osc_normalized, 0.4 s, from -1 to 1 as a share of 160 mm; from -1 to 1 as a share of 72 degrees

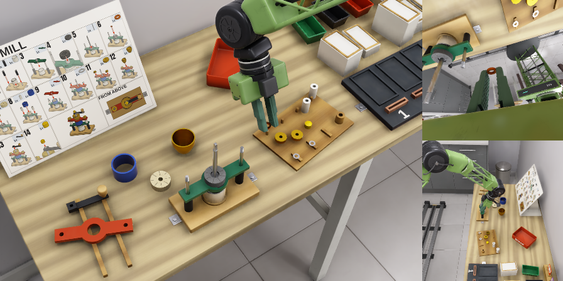R 830 -2 173, -41 23 -88, -49 -87 0, 16. Base. Camera 575 704 1099, 30 -53 -79, -87 -50 1

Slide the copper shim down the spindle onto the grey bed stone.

[0.224, 0.442, 0.284, 0.000, -0.002, 0.017, 0.82, 0.000, 0.000, 0.000]
